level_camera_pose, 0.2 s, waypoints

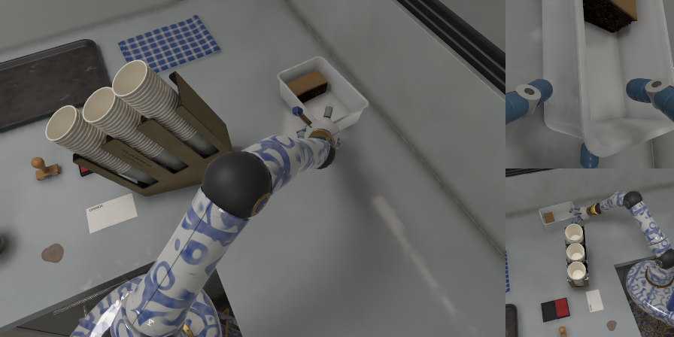R 185 771 609, 22 59 78, 94 -35 -1, 72, tips 0 -44 146, 38 22 147, -38 22 146. Base. Camera 831, -2 86 52, 100 3 0
R546693402522559578594465499072t500500500i500500500m500500500 B500500500

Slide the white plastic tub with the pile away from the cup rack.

R546693405522559578594466499071m501500500
